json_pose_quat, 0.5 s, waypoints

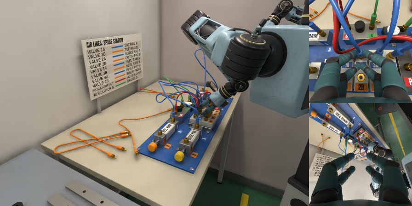R 393 -232 364, 11 64 -76, -98 17 0, 26, tips 18 -21 131, 19 21 131, -19 21 131, -19 -21 131. L 390 66 80, 55 40 -74, 53 -84 -6, 7, tips 19 11 129, 19 -13 130, -19 -4 132, -19 5 132. Base. Camera -260 659 495, 82 -41 -40, -46 -89 -2
{"right": {"position": [0.393, -0.232, 0.364], "rotation": [0.264, -0.603, 0.719, 0.221], "gripper": 0.026, "thumb": [0.018, -0.021, 0.131], "index": [0.019, 0.021, 0.131], "middle": [-0.019, 0.021, 0.131], "ring": [-0.019, -0.021, 0.131]}, "left": {"position": [0.390, 0.066, 0.080], "rotation": [0.127, -0.898, -0.250, -0.339], "gripper": 0.007, "thumb": [0.019, 0.011, 0.129], "index": [0.019, -0.013, 0.130], "middle": [-0.019, -0.004, 0.132], "ring": [-0.019, 0.005, 0.132]}, "base": [0.000, 0.000, 0.000]}

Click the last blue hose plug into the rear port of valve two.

{"right": {"position": [0.395, -0.232, 0.363], "rotation": [0.263, -0.604, 0.719, 0.221], "middle": [-0.019, 0.020, 0.131]}, "left": {"position": [0.391, 0.066, 0.077], "rotation": [0.125, -0.901, -0.250, -0.333], "gripper": 0.000, "thumb": [0.018, -0.019, 0.110], "index": [0.019, 0.031, 0.095], "middle": [-0.019, 0.040, 0.088], "ring": [-0.019, -0.039, 0.088]}}
